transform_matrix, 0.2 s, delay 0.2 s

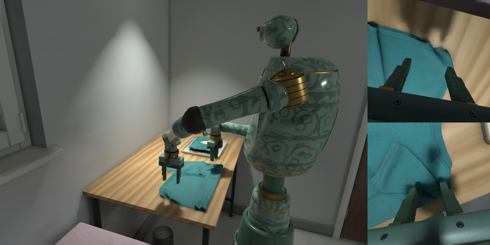R 315 -253 80, 0 0 -100, -35 -94 0, 39. L 471 110 112, 1 0 -100, 100 -9 1, 60. Base. Camera 165 1044 704, 25 -92 -30, -96 -26 2
right matrix: 0.937 -0.349 -0.005 0.315 -0.349 -0.937 -0.004 -0.253 -0.003 0.005 -1.000 0.080; gripper: 0.039
left matrix: 0.094 0.996 0.006 0.471 0.996 -0.094 0.000 0.110 0.001 0.006 -1.000 0.112; gripper: 0.060
base: 0.000 0.000 0.000

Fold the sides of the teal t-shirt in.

right matrix: 0.987 -0.161 -0.003 0.294 -0.161 -0.987 -0.004 -0.259 -0.002 0.004 -1.000 0.064
left matrix: 0.093 0.996 0.010 0.517 0.996 -0.093 0.001 0.096 0.002 0.009 -1.000 0.107
